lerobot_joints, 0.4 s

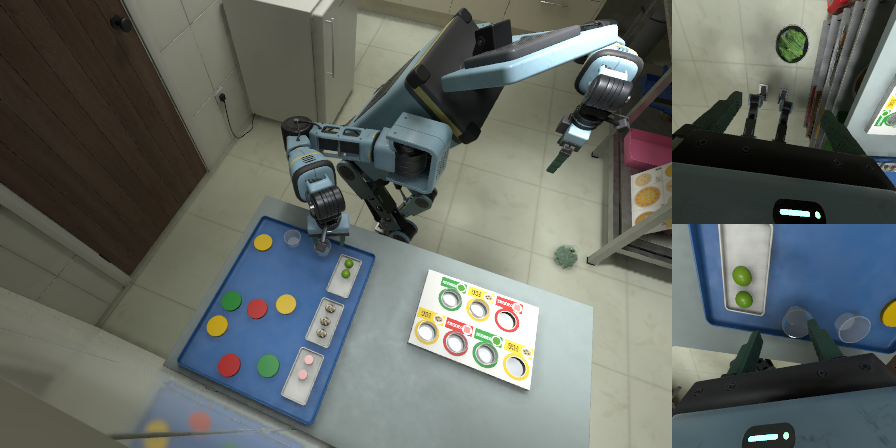R joints -51 8 100 138 93 -103 21, -20 -522 92, 0 0 -100, -83 -55 0, 64. L joints 146 9 -84 92 114 -98 85, 431 -23 255, 0 0 -100, 0 -100 0, 110. Torso joints 336. Base. Camera 248 -914 1009, -27 43 -86, 85 52 0
{"right_j1.pos": -50.5, "right_j2.pos": 7.8, "right_j3.pos": 99.7, "right_j4.pos": 137.7, "right_j5.pos": 92.7, "right_j6.pos": -103.0, "right_j7.pos": 21.4, "right_grip.pos": 58, "left_j1.pos": 145.8, "left_j2.pos": 9.3, "left_j3.pos": -84.4, "left_j4.pos": 91.6, "left_j5.pos": 114.2, "left_j6.pos": -98.2, "left_j7.pos": 85.3, "left_grip.pos": 100, "t1.pos": 336.5, "forward.pos": 0.0, "left.pos": 0.0, "turn_left.pos": 0.0}

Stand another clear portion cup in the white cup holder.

{"right_j1.pos": -48.8, "right_j2.pos": 3.0, "right_j3.pos": 96.3, "right_j4.pos": 136.8, "right_j5.pos": 88.1, "right_j6.pos": -101.7, "right_j7.pos": 15.3, "right_grip.pos": 58, "left_j1.pos": 145.8, "left_j2.pos": 9.3, "left_j3.pos": -84.4, "left_j4.pos": 91.6, "left_j5.pos": 114.1, "left_j6.pos": -98.2, "left_j7.pos": 85.3, "left_grip.pos": 100, "t1.pos": 336.5, "forward.pos": 0.0, "left.pos": 0.0, "turn_left.pos": 0.0}
